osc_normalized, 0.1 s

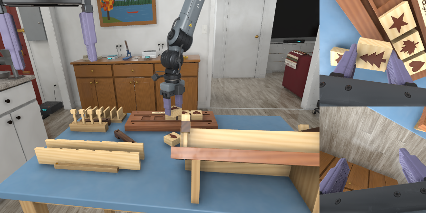R 317 46 1227, 0 0 -100, 0 100 0, 94. L 12 437 937, 1 0 -100, -25 97 0, 53. Base. Camera 680 42 1263, -83 41 -37, 46 89 -5

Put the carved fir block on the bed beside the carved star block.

[0.000, 0.000, 0.000, 0.000, 0.000, 0.000, -1.00, -0.097, -0.027, -0.001, 0.005, 0.005, 0.211, 0.08, 0.000, 0.000, 0.000]
